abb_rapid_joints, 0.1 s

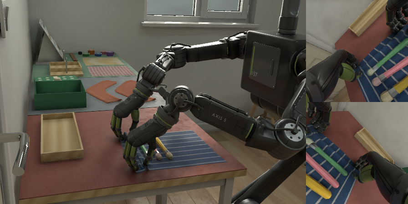R joints 82 9 -88 68 52 -66 56, 621 19 15, -1 -1 -100, 99 17 -2, 13, tips 15 34 124, 21 64 125, 4 60 125, -12 60 122, -28 62 109. L joints 54 30 -39 80 42 -75 18, 627 212 15, -1 -1 -100, -98 19 1, 14, tips 15 -32 124, 21 -62 125, 4 -61 125, -13 -60 122, -28 -62 110. Torso joints 305. Base. Camera 874 1030 476, -31 -90 -31, -95 31 4
T_ROB_R: MoveAbsJ [81.5,9.3,-87.6,68.1,52.1,-65.8,56.0], vmax, fine, tool0;
T_ROB_R: g_MoveTo 12.8;
T_ROB_R: Set_thumb [14.9,34.3,124.3];
T_ROB_R: Set_index [20.9,63.9,125.1];
T_ROB_R: Set_middle [4.3,60.2,125.2];
T_ROB_R: Set_ring [-12.4,59.5,121.6];
T_ROB_R: Set_little [-27.7,61.7,109.0];
T_ROB_L: MoveAbsJ [54.3,30.3,-39.4,80.1,41.7,-75.4,17.8], vmax, fine, tool0;
T_ROB_L: g_MoveTo 14.0;
T_ROB_L: Set_thumb [15.1,-32.2,124.2];
T_ROB_L: Set_index [20.9,-61.8,125.0];
T_ROB_L: Set_middle [3.9,-60.6,124.8];
T_ROB_L: Set_ring [-12.7,-59.9,121.7];
T_ROB_L: Set_little [-28.0,-61.5,109.6];
Set_torso [304.6];
Set_base [0.0,0.0,0.0];

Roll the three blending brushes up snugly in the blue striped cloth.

T_ROB_R: MoveAbsJ [81.1,9.5,-87.8,68.8,52.1,-66.4,56.4], vmax, fine, tool0;
T_ROB_R: g_MoveTo 5.4;
T_ROB_R: Set_thumb [14.9,38.3,124.3];
T_ROB_R: Set_index [20.9,59.9,125.1];
T_ROB_R: Set_middle [4.3,55.2,125.2];
T_ROB_R: Set_ring [-12.4,54.5,121.6];
T_ROB_R: Set_little [-27.7,56.7,109.0];
T_ROB_L: MoveAbsJ [53.7,30.6,-39.4,80.9,41.7,-75.9,18.2], vmax, fine, tool0;
T_ROB_L: g_MoveTo 7.0;
T_ROB_L: Set_thumb [15.1,-36.2,124.2];
T_ROB_L: Set_index [20.9,-57.8,125.0];
T_ROB_L: Set_middle [3.9,-56.6,124.8];
T_ROB_L: Set_ring [-12.7,-54.9,121.7];
T_ROB_L: Set_little [-27.0,-55.5,109.6];
Set_base [-0.2,0.2,0.0];
